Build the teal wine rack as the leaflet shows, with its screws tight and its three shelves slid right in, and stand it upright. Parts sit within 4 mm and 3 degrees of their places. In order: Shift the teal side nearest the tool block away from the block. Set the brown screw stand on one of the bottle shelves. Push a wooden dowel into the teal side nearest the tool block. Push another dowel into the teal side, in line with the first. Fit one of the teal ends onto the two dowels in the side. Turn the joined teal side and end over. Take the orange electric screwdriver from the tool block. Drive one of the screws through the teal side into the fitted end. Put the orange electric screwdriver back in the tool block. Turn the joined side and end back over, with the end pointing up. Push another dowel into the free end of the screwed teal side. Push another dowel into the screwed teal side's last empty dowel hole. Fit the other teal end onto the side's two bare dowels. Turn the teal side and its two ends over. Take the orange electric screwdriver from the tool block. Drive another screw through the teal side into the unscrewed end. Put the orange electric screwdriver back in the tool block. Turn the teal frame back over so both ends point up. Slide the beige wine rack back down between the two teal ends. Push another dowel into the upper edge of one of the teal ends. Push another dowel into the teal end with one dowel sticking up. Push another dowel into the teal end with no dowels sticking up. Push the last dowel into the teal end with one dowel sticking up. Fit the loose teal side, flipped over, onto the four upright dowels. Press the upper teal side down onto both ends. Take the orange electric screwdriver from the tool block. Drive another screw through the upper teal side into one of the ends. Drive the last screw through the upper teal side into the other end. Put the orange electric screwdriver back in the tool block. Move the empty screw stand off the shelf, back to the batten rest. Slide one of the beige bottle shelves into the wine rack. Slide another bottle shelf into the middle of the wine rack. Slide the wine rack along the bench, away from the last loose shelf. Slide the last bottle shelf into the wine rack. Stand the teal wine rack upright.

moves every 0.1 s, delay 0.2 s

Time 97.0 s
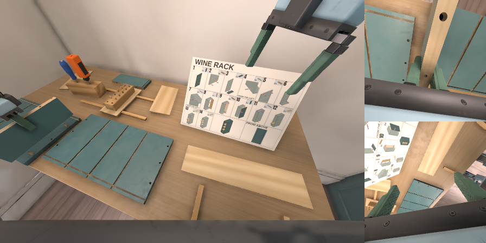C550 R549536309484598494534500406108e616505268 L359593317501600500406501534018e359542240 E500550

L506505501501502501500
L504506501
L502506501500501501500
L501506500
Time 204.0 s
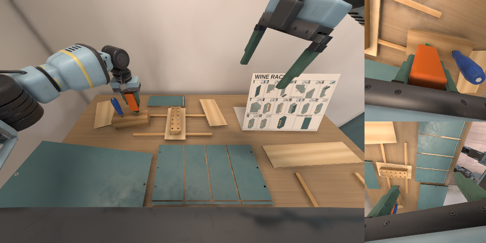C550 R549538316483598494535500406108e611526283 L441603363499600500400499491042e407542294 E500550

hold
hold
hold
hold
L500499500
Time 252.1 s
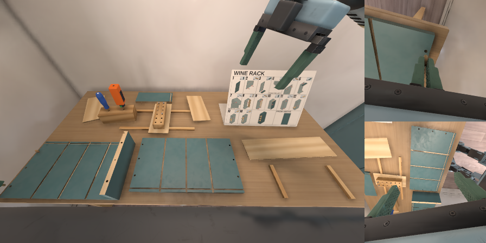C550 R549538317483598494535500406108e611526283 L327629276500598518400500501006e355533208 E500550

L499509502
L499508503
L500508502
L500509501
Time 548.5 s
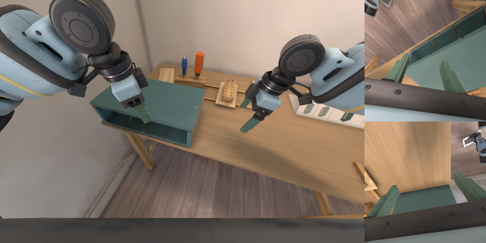C550 R556581320483598505471500404109e625544271 L474566311516598507458500591060e398542291 E500550

B528508473
B515505485
hold
hold
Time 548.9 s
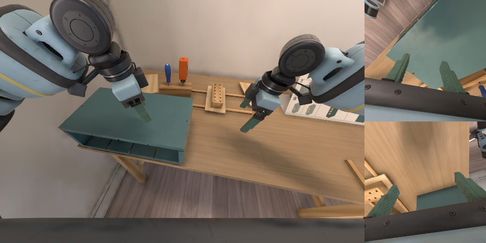C550 R556581320483598505471500404109e625544270 L474567311516599507458501591060e397542286 E500550

hold
hold
hold
hold
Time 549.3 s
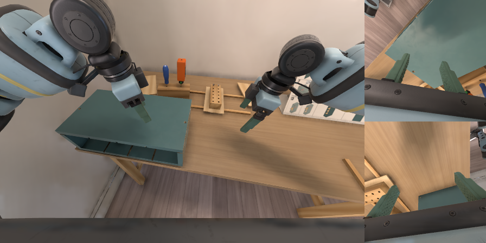C550 R556581320483598505471500404109e624544271 L474566311516598507458500591060e397542287 E500550

hold
R500499500500500500484 L500500500500500500482
R500499500500500500463 L500500500500500500461
R500498500
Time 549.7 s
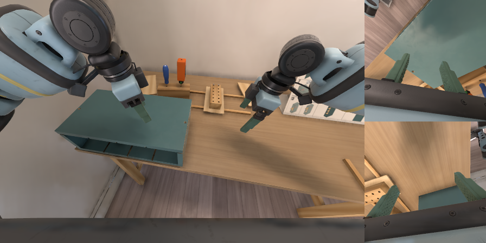C550 R556581320483598505471500404108e624544271 L474566311516598507458500591057e397542286 E500550

R500497500500500500464 L500500500500500500471
R500496500 L499500500
R500496500500500500472 L496501500500499500493e495495497
R500497500 L489502500499496500500e490496494
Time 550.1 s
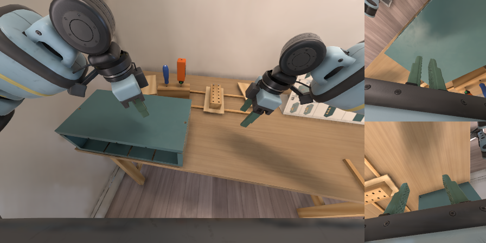C550 R556580320483598505471500404052e624543271 L474566311516598507458500591003e397542286 E500550

R500497500500500500473 L480502501498493501500e484495490
R500496500 L466504502498489501500e474491482
R499496500500500500484 L455505502497485502500e466492475
R496497498499502500500 L449507502496482502500
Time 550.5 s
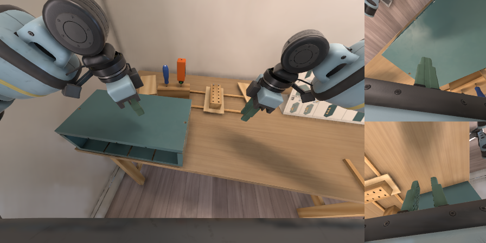C550 R556579320483598505471500404010e624543271 L467567311514599506452501588000e389540281 E500550

R492497497499505499500 L448507502496482502500
R485498494498511499500 L447508502497482502500
R477498491497516499500 L446507502497482502500
R471499488496521499500 L446507502497482503500
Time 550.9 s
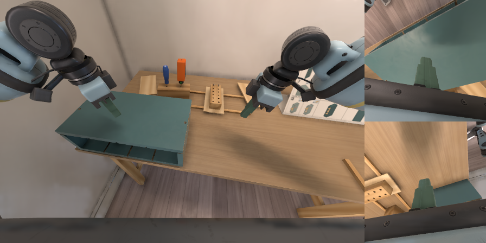C550 R554578319484599505466499406000e622542273 L446571312510599504431504572000e376541270 E500550

R466500487496524498500 L447507502497481503500
R464500486496525498500 L447507502498481503500e482499473
R464500486496525498500 L447507502498482503500e484498474
R464500486496526498500e472492518 L449508502498483503500e487500478
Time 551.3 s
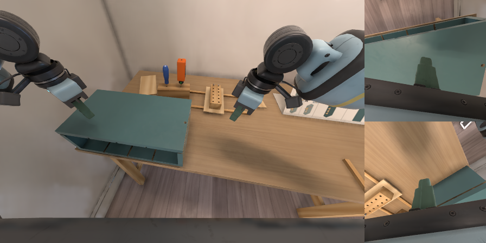C550 R541577314488599505438496422000e613541280 L423574313506600502413504550000e367542257 E500550

R464500486496527498500e470491518 L452510502498483503500e490501479
R464500485496526498500e467493517 L459511502499486502500
R464500485497526498500e465495516 L468510501499489502500
R464501486497526498500e465493514 L480507500499493502500
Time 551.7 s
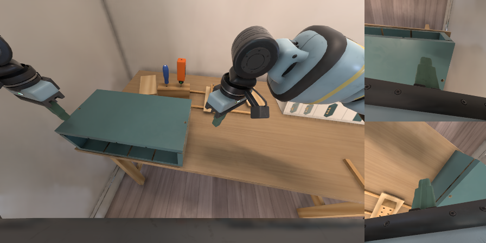C550 R525577308493600503413495452000e600537288 L401577314502600501404501526000e362542248 E500550

R464500486498526498500 L491503501500497501500
R465501486498526498500
R467504487498524498500 L500501500
R472509489499520498500 L500504500
